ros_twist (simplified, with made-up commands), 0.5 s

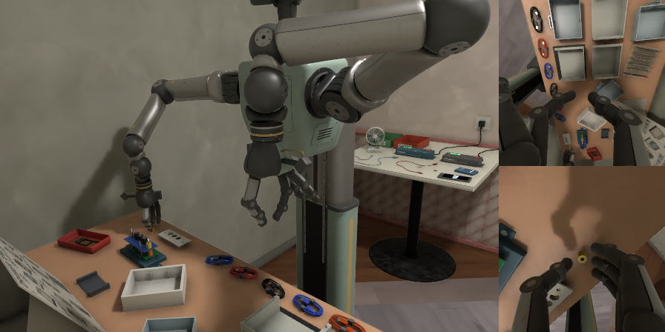R 376 -437 36, -4 -5 -100, -60 -79 7, 28, tips 0 -24 145, 23 22 147, 0 22 147, -23 22 147. L 415 323 345, 1 1 -100, 100 0 1, 18, tips 0 18 145, 23 -103 129, 0 -17 147, -23 -103 129. Base. Camera 814 805 645, -57 -76 -30, -79 61 -5

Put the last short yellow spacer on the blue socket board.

right_twist: {linear: {x: -0.002, y: 0.000, z: -0.024}, angular: {x: 0.00, y: 0.00, z: 0.01}}
right_gripper: {position: 0.028}
right_thumb: {thumb_x: 0.000, thumb_y: 0.000, thumb_z: 0.000}
right_index: {index_x: 0.000, index_y: 0.000, index_z: 0.000}
right_middle: {middle_x: 0.000, middle_y: 0.000, middle_z: 0.000}
right_ring: {ring_x: 0.000, ring_y: 0.000, ring_z: 0.000}
left_twist: {linear: {x: 0.000, y: 0.000, z: 0.000}, angular: {x: 0.00, y: 0.00, z: 0.00}}
left_gripper: {position: 0.018}
left_thumb: {thumb_x: 0.000, thumb_y: 0.000, thumb_z: 0.000}
left_index: {index_x: 0.000, index_y: 0.000, index_z: 0.000}
left_middle: {middle_x: 0.000, middle_y: 0.000, middle_z: 0.000}
left_ring: {ring_x: 0.000, ring_y: 0.000, ring_z: 0.000}
cmd_vel: {linear: {x: 0.000, y: 0.000}, angular: {z: 0.000}}
